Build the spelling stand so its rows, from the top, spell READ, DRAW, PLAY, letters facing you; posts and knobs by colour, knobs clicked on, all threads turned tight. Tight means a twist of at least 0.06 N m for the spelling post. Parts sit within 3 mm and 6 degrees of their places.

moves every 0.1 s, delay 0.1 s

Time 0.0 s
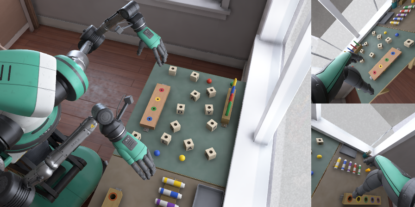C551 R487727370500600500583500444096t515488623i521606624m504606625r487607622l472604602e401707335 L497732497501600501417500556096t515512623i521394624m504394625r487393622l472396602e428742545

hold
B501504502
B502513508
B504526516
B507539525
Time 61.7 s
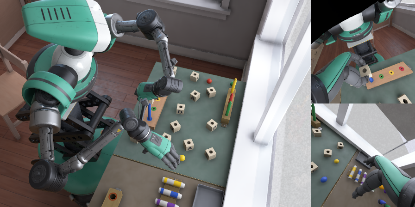C551 R506746386500600500595500469096t515488623i521606624m504606625r487607622l472604602e414736362 L496743454511595530596498472030t516477624i524433626m507432625r490457556l478458551e498696508

hold
L500504500500501501500
L499508500501503502500
L500512499
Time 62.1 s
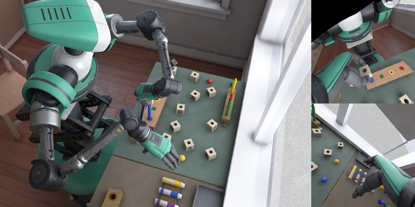C551 R506746386500600500595500469096t515488623i521606624m504606625r487607622l472604602e414736362 L496745454510595530595500470030t516477624i523433626m507432625r490457556l478458551e498697507

L500514499e500503497
L500518500
L499521501
L499528500
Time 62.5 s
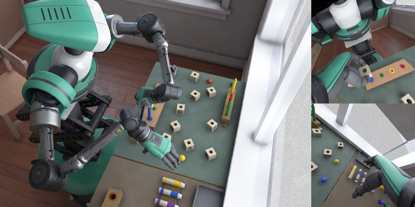C551 R506745386500600500595500469096t515488623i521606624m504606625r487607622l472604602e414736362 L496751453510595531595500469030t516477624i523433626m506432625r490457556l478458551e498699507

L500534500
L500538500
L500538501
L500532500
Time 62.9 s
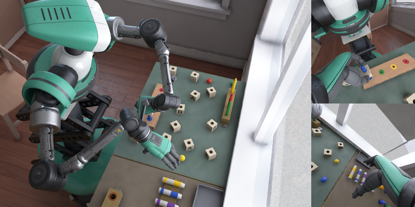C551 R506746385500600500595500469096t515488623i521606624m504606625r487607622l472604602e414736362 L496767453510594531595501469030t516477624i523433626m506432625r490457556l478458551e501708506

L499525500t501485496
L499517500
L500511500t500489498i499507498m500504499
L500505500t500496500i500502500m500502500
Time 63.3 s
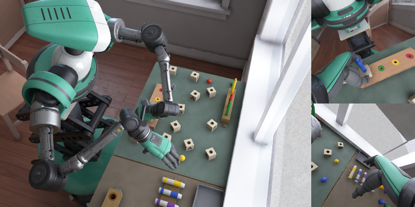C551 R506746385500600500595500469096t515488623i521606624m504606625r487607622l472604602e414736362 L496775453510595531595500469030t516477624i523433626m507432625r490457556l478458551e502712505

Lt500501500i500499500m500499500
Lt501501500i500498500
Lt501502500i500498500m500498500
Lt500502500i500498500m500497500
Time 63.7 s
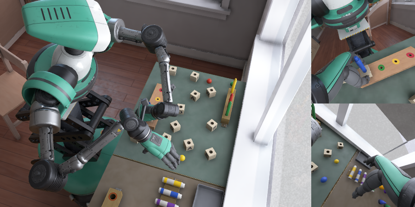C551 R506746386500600500595500469096t515488623i521606624m504606625r487607622l472604602e414736362 L496776453510595531595500469034t516479625i524431626m507431625r490457556l478458551e502712505

Lt500504500i500494500m500495500r500501501l500501501
L500500500t499502500r500501502l500501504
Lr500502506l500501503
L500496500500499500500i500499499r500501504l501501506
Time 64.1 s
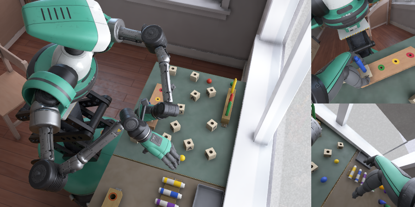C551 R506746386500600500595500469096t515488623i521606624m504606625r487607622l472604602e414736362 L496776453510595531595500469042t516482625i524425626m507426625r490458557l478459553e502712505

L500490500500496500500r500501507l501501504
L500479500499491500500r500501505l501501504
L501467501498483500500r500501503l500500502
L502456501498476500500r500500502e505480525
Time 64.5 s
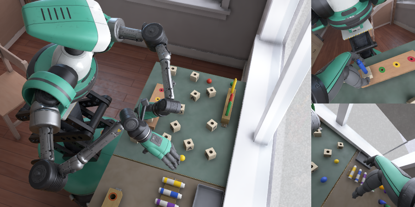C551 R506746385500600500595500469096t515488623i521606624m504606625r487607622l472604602e414736362 L496770453507595531597500477042t515482625i524425625m507425625r490460565l479461559e502711507

L502451501497469501500l500500501
L506453503497465500500t500502500i500498500m500497500e508488540
L515459509497463500500e509495546
L527469516497460499500
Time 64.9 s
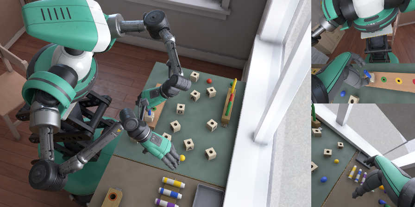C551 R506746385500600500595500469096t515488623i521606624m504606625r487607622l472604602e414736362 L498751454495596527598500521044t515482625i524424625m507424625r490459566l478461560e505704519

L538478523496454498500e505502563
L545488527496448497500e500505570
L549496530497444497500e492502571
L549498530498443496500e484498567
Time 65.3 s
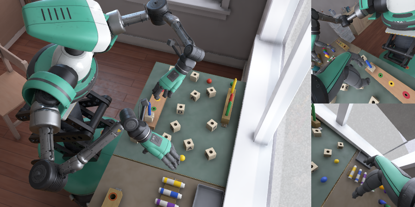C551 R507746386500600500595500469096t515488623i521606624m504606625r487607622l472604602e414736361 L515744464482598512556500583046t515483625i524423625m507422625r490459566l478461560e506704551

L547499529498443495500e479495561
L545499528499443494500e476491550
L545500527501443494500e476488539
L545501527502443495500e478486528
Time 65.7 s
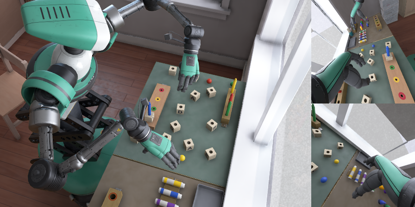C551 R506746386500600500595500469096t515488623i521606624m504606625r487607622l472604602e414736362 L534744475485599497479500598046t515484625i524423625m507422625r490459566l478461560e498701572

L546500527503443495500e482482516
L547501527503443495500e489483505
L547504527505444496500e500490493
L546513525505446497500e508496485
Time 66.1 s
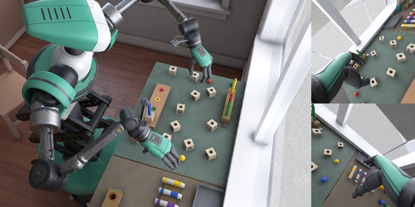C551 R506745386500600500595500469096t515488623i521606624m504606625r487607622l472604602e414736362 L553744485494600492416500555046t515484625i524423625m507422625r490459566l478461560e493696576

L544524523506449498500
L537535520506454498500
L527542515506459499500
L517544510505466499500
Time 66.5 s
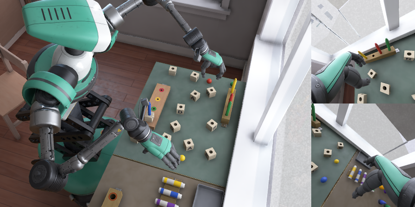C551 R506746386500600500595500469096t515488623i521606624m504606625r487607622l472604602e414736362 L568757493499600496400499493046t515484625i524423625m507422625r490459566l478461560e499696565

L510541505504475500500
L505531502503483500500e512514482
L501521501502490500500
L499511500501494499500
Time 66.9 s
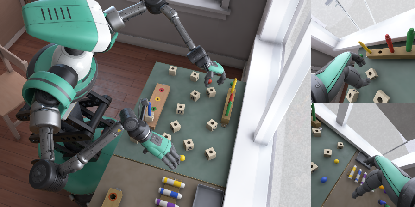C551 R507746385500600500595500469096t515488623i521606624m504606625r487607622l472604602e414736362 L571769495499600499405499467046t515484625i524423625m507422625r490459566l478461560e503700558

L499505500
hold
L500500500
hold
L500501500
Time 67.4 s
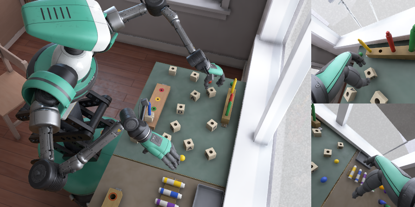C551 R506746386500600500595500469096t515488623i521606624m504606625r487607622l472604602e414736362 L571771495500600500407500464046t515484625i524423625m507422625r490459566l478461560e504702556

L500506500
L500513500
L500518501
L500519501
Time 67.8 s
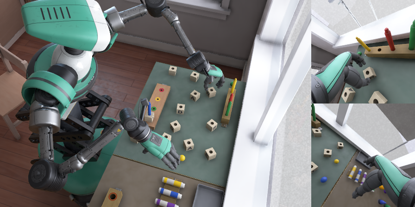C551 R506746386500600500595500469096t515488623i521606624m504606625r487607622l472604602e414736362 L571776495500600500407500464046t515484625i524423625m507422625r490459566l478461560e505704556

L499516500
L499511500t500496500i500502500m500503500
L499506500t500494500i500504500m500505500
L500502500t500494500i500504500m500505500
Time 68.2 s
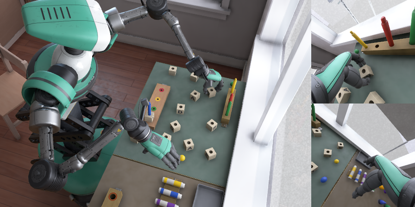C551 R506746386500600500595500469096t515488623i521606624m504606625r487607622l472604602e414736362 L571781495500600500407500464041t515480625i524425625m507425625r490459566l478461560e506706555

Lt500495500i500504500m500505500
Lt500496500i500504500m500505500
Lt500496500i500504500m500505500
Lt499500500i500504501m500501500
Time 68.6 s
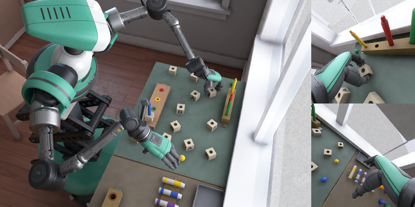C551 R506746386500600500595500469096t515488623i521606624m504606625r487607622l472604602e414736362 L571781495500600500407500464032t515477625i524429625m507430626r490459566l478461560e506706555

Lt500498499i500499500m500501499
Lt500492498i500501499m500504498r500500499l500500499
Lt501486497i499504499m499506498r500500497l501500497
Lt501484497i499506499m499508498
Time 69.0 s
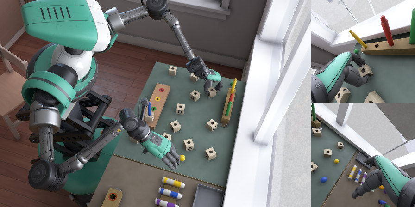C551 R506746386500600500595500469096t515488623i521606624m504606625r487607622l472604602e414736362 L571781495500600500407500464031t515475624i524430625m507430625r490459565l479461559e506706555

Lt501486497i499506499r500500497l501499497
Li500507499r500500497l501500497
L500498500i500507498l500500498
L500491500500501500500r500500497l500500498
